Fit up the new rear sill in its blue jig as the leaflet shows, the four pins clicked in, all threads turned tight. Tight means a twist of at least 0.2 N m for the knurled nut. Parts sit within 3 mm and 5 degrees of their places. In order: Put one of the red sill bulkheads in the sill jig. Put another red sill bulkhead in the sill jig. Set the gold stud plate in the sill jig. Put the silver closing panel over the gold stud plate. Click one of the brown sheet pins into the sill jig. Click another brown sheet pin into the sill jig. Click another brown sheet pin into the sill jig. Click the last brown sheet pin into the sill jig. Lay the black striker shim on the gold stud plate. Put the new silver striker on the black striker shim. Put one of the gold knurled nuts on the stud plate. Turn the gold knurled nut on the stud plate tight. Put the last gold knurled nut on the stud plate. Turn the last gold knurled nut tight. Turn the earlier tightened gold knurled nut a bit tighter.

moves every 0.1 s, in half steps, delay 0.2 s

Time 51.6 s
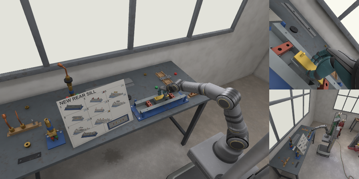C542 R567718470499600500453500588026t513518604i520557605m505557605e626640392

R504504502500502500500
R504510500502502501500
R504510500
hold
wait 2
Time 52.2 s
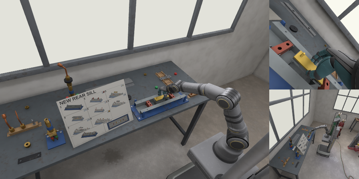C542 R567719470499600500454499589026t513518604i520557605m505557605e625640391

hold
R504500502
R504504502
R504506502
R502508501
R501506503
